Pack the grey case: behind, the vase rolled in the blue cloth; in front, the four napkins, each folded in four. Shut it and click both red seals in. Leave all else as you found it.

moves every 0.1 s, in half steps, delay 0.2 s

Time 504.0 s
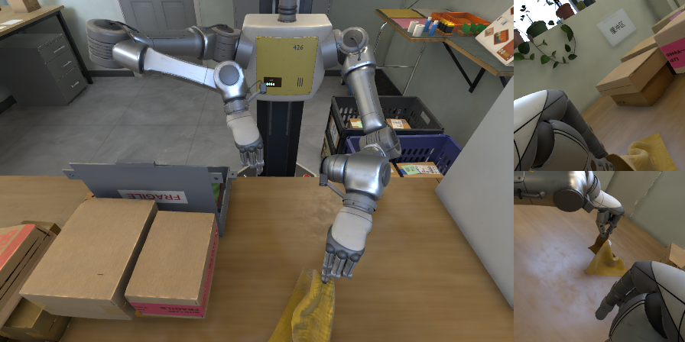C544 R499621385509600502529500404024t514523634i517579636m507547580r489544571e402557435 L537629312483592464539540583000t517458635i518444636m507451567r489454560e600630417

L518448542510500496500t502482494
L518448546510500496500t502482494
L518448548508498496500t502482494
L518450548508498496500t502482494
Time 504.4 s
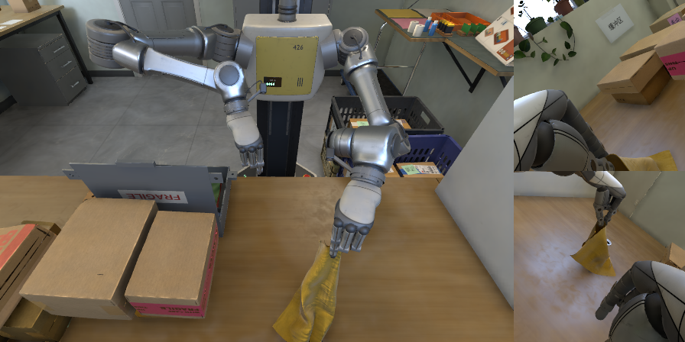C544 R499621385509600502529500404024t514523634i517579636m507547580r489544571e402557435 L541618321486594470539533586000t517458635i518444636m507451567r489454560e605626416

L518454548510498496500t502482494
L516460550512498496500t502482493
L516462552512498496500t502482493
L516464552512496496500t502482494
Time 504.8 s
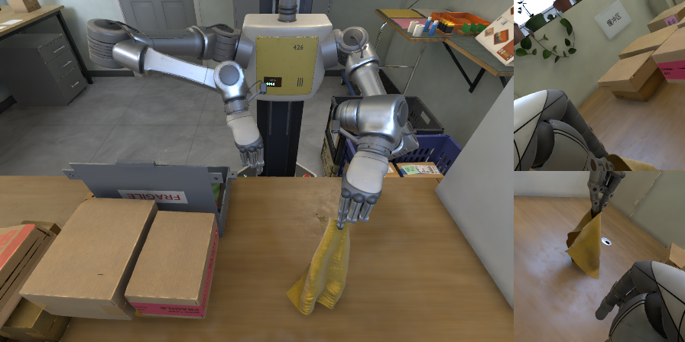C544 R499621385509600502529500404024t514523634i517579636m507547580r489544571e402557435 L545609331490596475538527589000t517458635i518444636m507451567r489454560e609622415

L516466554514496496500t502482494
L516468556514496494500t502482494
L514470558514496494500t502482494
L512474554512498496500t502482494
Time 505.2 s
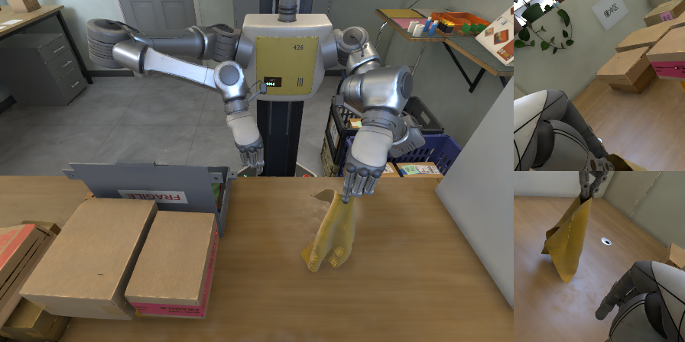C544 R499621385509600502529500404024t514523634i517579636m507547580r489544571e402557435 L549602343493598484536518592000t517458635i518444636m507451567r489454560e611618414

L510480546512498496500t502482494e518476496
L508486534t502482494e524470496
L506490524506498498500t502482494e520476498
Lt502482493
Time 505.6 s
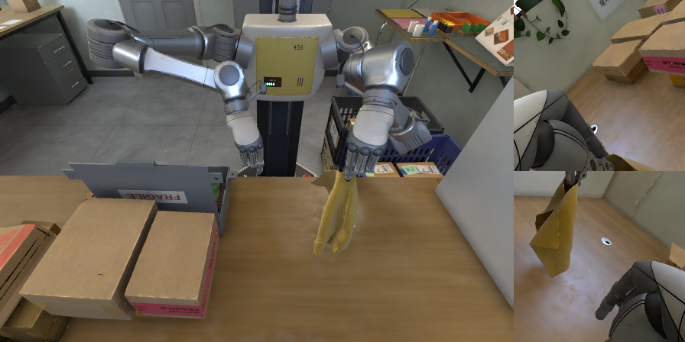C544 R499621385509600502529500404024t514523634i517579636m507547580r489544571e402557435 L551598353497599490535510593000t517458635i518444636m507451567r489454560e615614413

Lt502482493
Lt502482494
L500498502t502482494
Lt502482494
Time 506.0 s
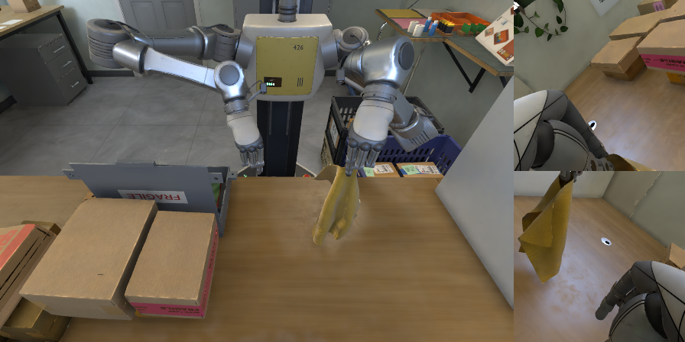C544 R499621385509600502529500404024t514523634i517579636m507547580r489544571e402557435 L551598354497600492534509594000t517458635i518444636m507451567r489454560e616612413

Lt502482494
L500498502t502482494
Lt502482494
Lt502482494
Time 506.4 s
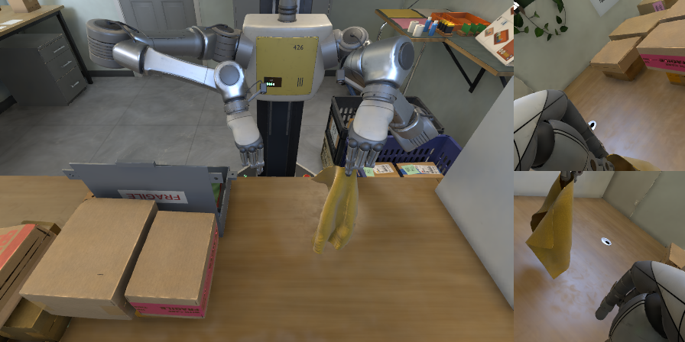C544 R499621385509600502529500404024t514523634i517579636m507547580r489544571e402557435 L551598354497600492534509593000t517458635i518444636m507451567r489454560e616612413

L500498502t502482493
Lt502482493
Lt502482494
Lt502482494
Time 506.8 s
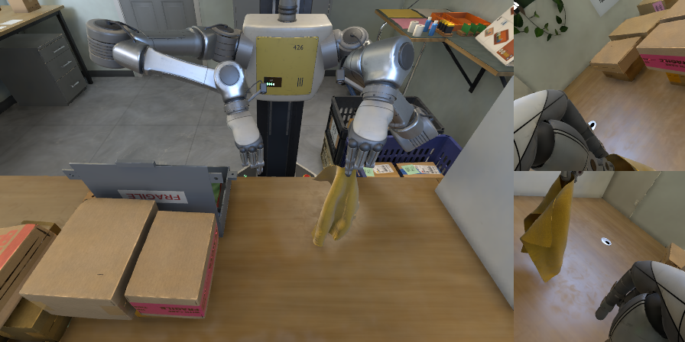C544 R499621385509600502529500404024t514523634i517579636m507547580r489544571e402557435 L551598354497600492534509593000t517458635i518444636m507451567r489454560e615612413

Lt502482494
Lt502482494
Lt502482494
Lt502482494
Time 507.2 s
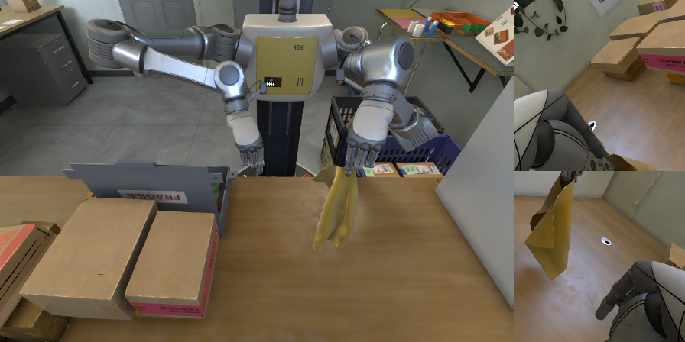C544 R499621385509600502529500404024t514523634i517579636m507547580r489544571e402557435 L551598354497600492534509593000t517458635i518444636m507451567r489454560e615612413

Lt502482494
Lt502482493
Lt502482493
Lt502482494
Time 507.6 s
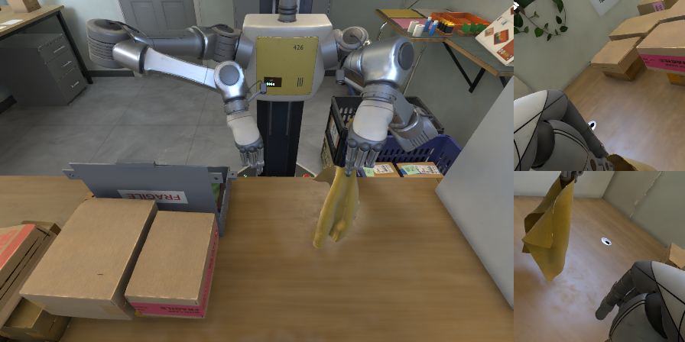C544 R499621385509600502529500404024t514523634i517579636m507547580r489544571e402557435 L551598354497600492534509593000t517458635i518444636m507451567r489454560e615612413

Lt502482494
Lt502482494
Lt502482494
Lt502482494
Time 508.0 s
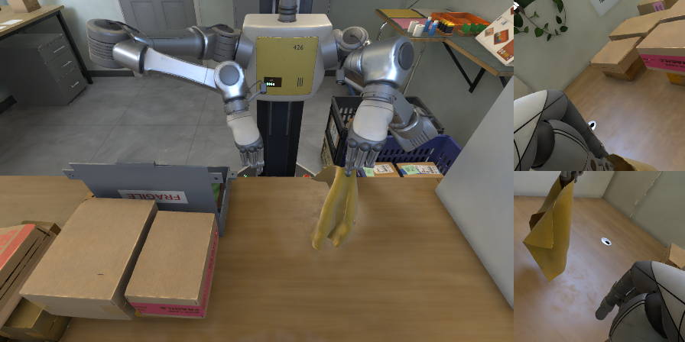C544 R499621385509600502529500404024t514523634i517579636m507547580r489544571e402557435 L551598354497600492534509593000t517458635i518444636m507451567r489454560e615612413

Lt502482494
Lt502482493
Lt502482493
Lt502482494
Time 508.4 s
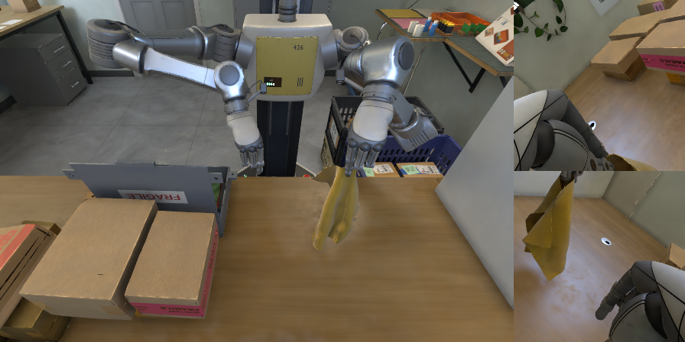C544 R499621385509600502529500404024t514523634i517579636m507547580r489544571e402557435 L551598354497600492534509593000t517458635i518444636m507451567r489454560e615612413

Lt502482494
Lt502482494
Lt502482494
Lt502482494
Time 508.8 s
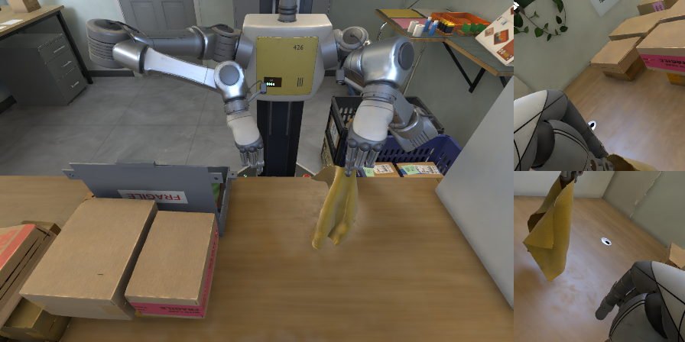C544 R499621385509600502529500404024t514523634i517579636m507547580r489544571e402557435 L551598354497600492534509593000t517458635i518444636m507451567r489454560e615612413

Lt502482494
Lt502482494
Lt502482493
Lt502482493
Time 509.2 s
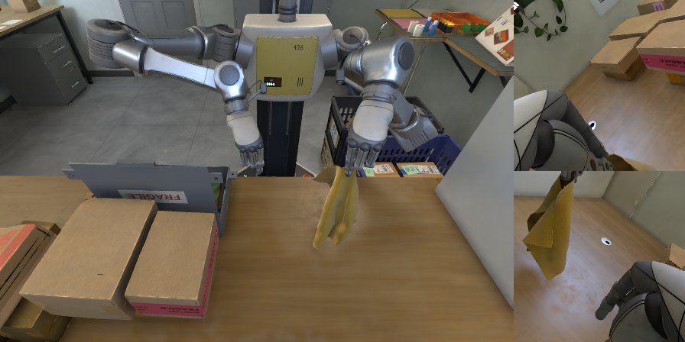C544 R499621385509600502529500404024t514523634i517579636m507547580r489544571e402557435 L551598354497600492534509593000t517458635i518444636m507451567r489454560e615612413

Lt502482494
Lt502482494
Lt502482494
Lt502482494
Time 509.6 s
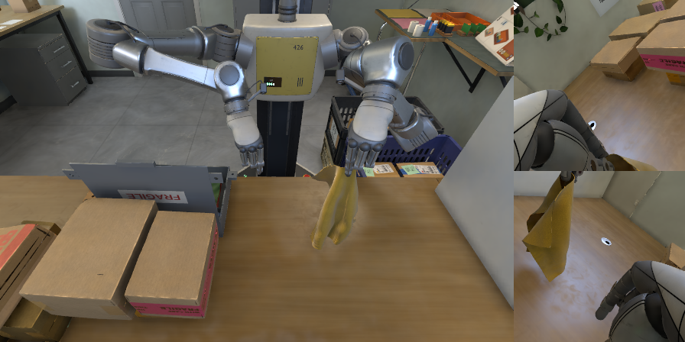C544 R499621385509600502529500404024t514523634i517579636m507547580r489544571e402557435 L551598354497600492534509593000t517458635i518444636m507451567r489454560e615612413

Lt502482494
Lt502482494
Lt502482494
Lt502482493
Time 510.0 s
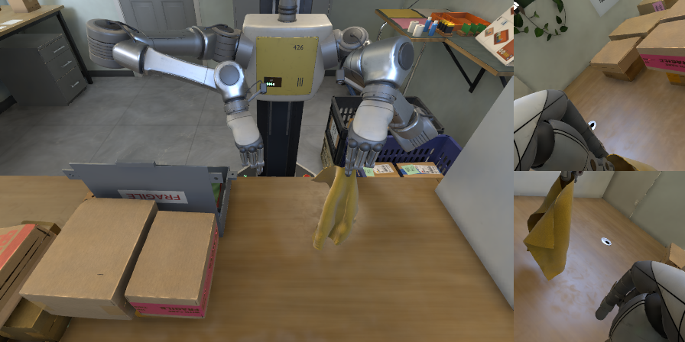C544 R499621385509600502529500404024t514523634i517579636m507547580r489544571e402557435 L551598354497600492534509593000t517458635i518444636m507451567r489454560e615612413

Lt502482493
Lt502482494
Lt502482494
Lt502482494
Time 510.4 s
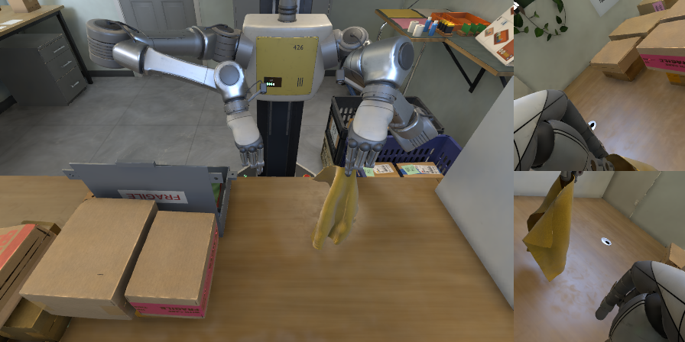C544 R499621385509600502529500404024t514523634i517579636m507547580r489544571e402557435 L551598354497600492534509593000t517458635i518444636m507451567r489454560e615612413

Lt502482494
Lt502482494
Lt502482494
Lt502482494
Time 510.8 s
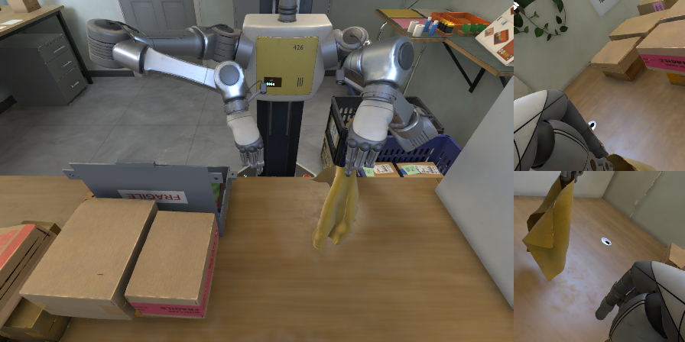C544 R499621385509600502529500404024t514523634i517579636m507547580r489544571e402557435 L551598354497600492534509593000t517458635i518444636m507451567r489454560e615612413

Lt502482493
Lt502482493
Lt502482494
Lt502482494
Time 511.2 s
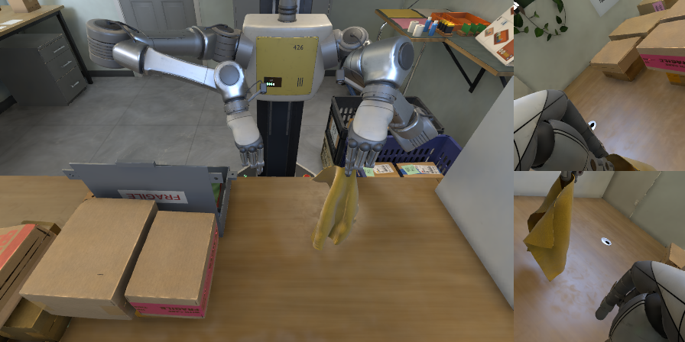C544 R499621385509600502529500404024t514523634i517579636m507547580r489544571e402557435 L551598354497600492534509593000t517458635i518444636m507451567r489454560e615612413

Lt502482494
Lt502482494
Lt502482494
Lt502482494
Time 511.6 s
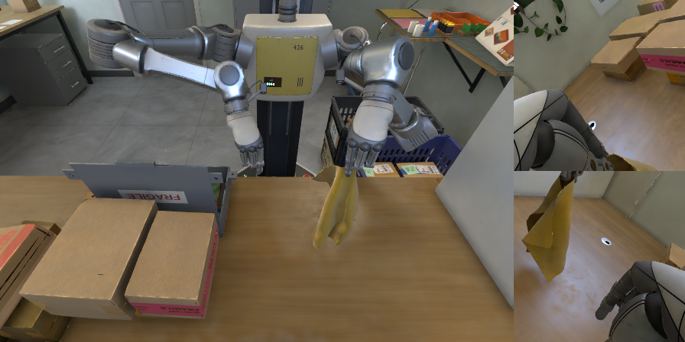C544 R499621385509600502529500404024t514523634i517579636m507547580r489544571e402557435 L551598354497600492534509593000t517458635i518444636m507451567r489454560e615612413

Lt502482493
Lt502482493
Lt502482494
Lt502482494
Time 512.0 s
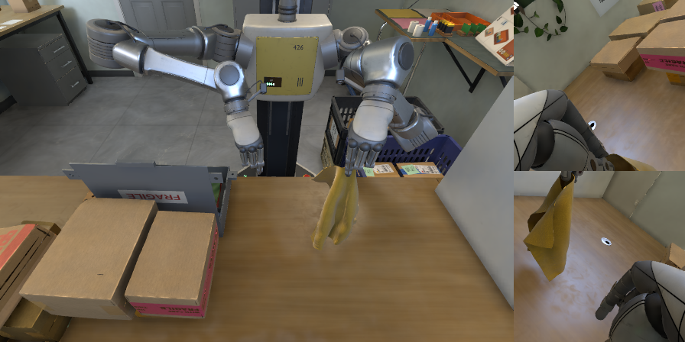C544 R499621385509600502529500404024t514523634i517579636m507547580r489544571e402557435 L551598354497600492534509593000t517458635i518444636m507451567r489454560e615612413

Lt502482494
Lt502482494
Lt502482494
Lt502482494
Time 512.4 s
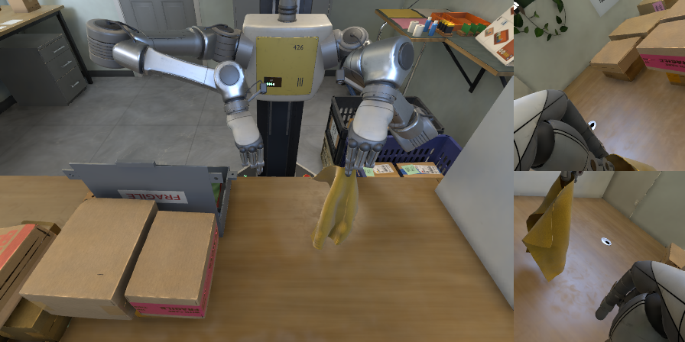C544 R499621385509600502529500404024t514523634i517579636m507547580r489544571e402557435 L551598354497600492534509593000t517458635i518444636m507451567r489454560e615612413

Lt502482494
Lt502482493
Lt502482493
Lt502482494
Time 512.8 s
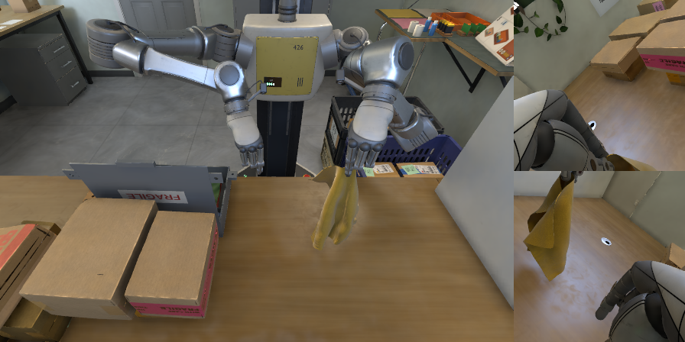C544 R499621385509600502529500404024t514523634i517579636m507547580r489544571e402557435 L551598354497600492534509593000t517458635i518444636m507451567r489454560e615612413

Lt502482494
Lt502482494
Lt502482494
Lt502482494
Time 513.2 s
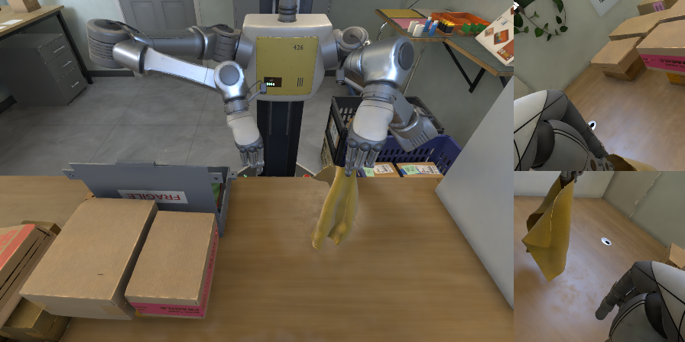C544 R499621385509600502529500404024t514523634i517579636m507547580r489544571e402557435 L551598354497600492534509593000t517458635i518444636m507451567r489454560e615612413

Lt502482494
Lt502482494
Lt502482493
Lt502482493
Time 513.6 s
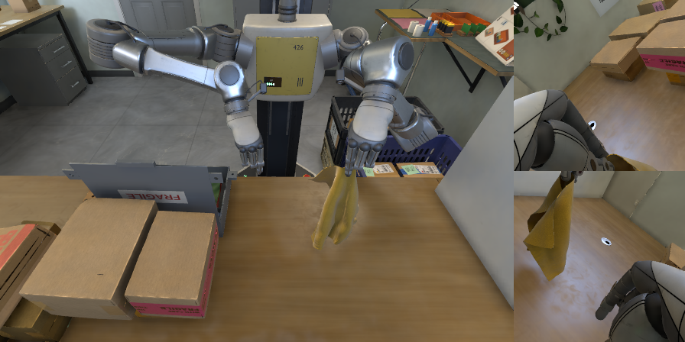C544 R499621385509600502529500404024t514523634i517579636m507547580r489544571e402557435 L551598354497600492534509593000t517458635i518444636m507451567r489454560e615612413

Lt502482494
Lt502482494
Lt502482494
Lt502482494
